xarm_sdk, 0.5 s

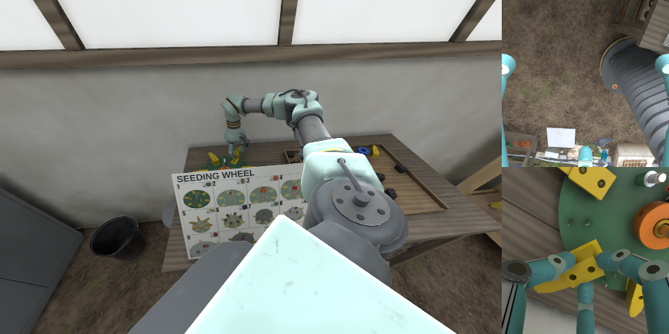R 532 -493 900, 0 0 -100, 66 76 0, 27, tips 0 -20 146, 18 11 145, -19 11 146. L 497 190 1208, 0 0 -100, 0 -100 0, 142, tips 0 82 147, 71 -41 147, -71 -41 147. Base. Head -50 46. Camera 79 -63 1442, 44 -53 -72, -77 -64 0
right.set_servo_cartesian([531.8, -492.8, 899.7, -179.9, -0.3, 139.1])
right.set_gripper_position(160)
right.move_thumb(0.0, -20.4, 146.3)
right.move_index(18.2, 10.8, 145.3)
right.move_middle(-19.5, 11.5, 146.2)
left.set_servo_cartesian([497.4, 189.5, 1208.3, -180.0, 0.1, 0.0])
left.set_gripper_position(850)
left.move_thumb(0.0, 82.0, 146.6)
left.move_index(71.1, -41.1, 146.5)
left.move_middle(-71.1, -41.0, 146.5)
base.move(0.0, 0.0, 0.0)
head.move(-50.0, 46.0)

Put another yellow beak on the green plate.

right.set_servo_cartesian([546.1, -488.7, 889.7, -180.4, 0.1, 136.6])
right.set_gripper_position(74)
right.move_thumb(0.0, -13.7, 143.4)
right.move_index(12.9, 7.7, 142.9)
right.move_middle(-12.1, 4.9, 142.3)
left.set_servo_cartesian([496.1, 188.9, 1209.0, -180.0, 0.1, 0.0])
base.move(0.1, 0.1, 0.0)
